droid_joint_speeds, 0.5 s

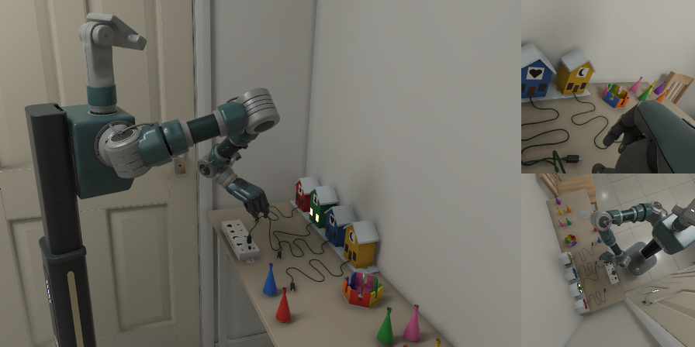R joints 109 18 -136 122 -116 96 -4, 473 -144 148, 29 -14 -94, 36 -90 25, 13, tips 15 27 124, 15 67 126, 7 43 74, -10 40 66, -22 39 60. Torso joints 709. Base. Camera -304 -1276 829, 53 77 -37, 83 -56 3

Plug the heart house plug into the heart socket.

[-0.13, 0.19, 0.12, -0.39, 0.04, -0.06, -1.09, 0.87, 0.000, 0.000, 0.000, 0.000, 0.000, 0.000, 0.000, 0.000, 0.000, 0.000, 0.000, 0.000, 0.000, 0.000, 0.000, 0.000, 0.000, 0.000, 0.000]
